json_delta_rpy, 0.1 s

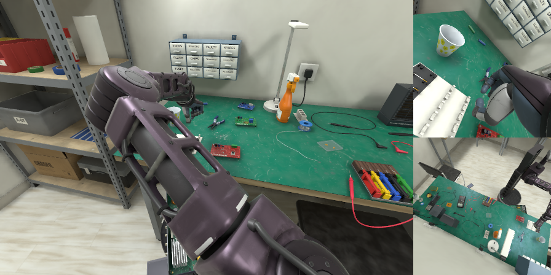R 493 -513 102, -6 -3 -100, 33 -94 1, 4, tips 15 27 90, 15 52 92, 6 36 62, -8 34 55, -18 33 50. Base. Head -54 36. Camera 85 -55 448, 49 -66 -57, -81 -59 0

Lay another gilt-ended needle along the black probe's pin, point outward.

{"arm": {"position": {"x": 18.3, "y": 6.3, "z": -11.7}, "rotation": {"roll": 0.0, "pitch": 0.3, "yaw": 1.0}}}
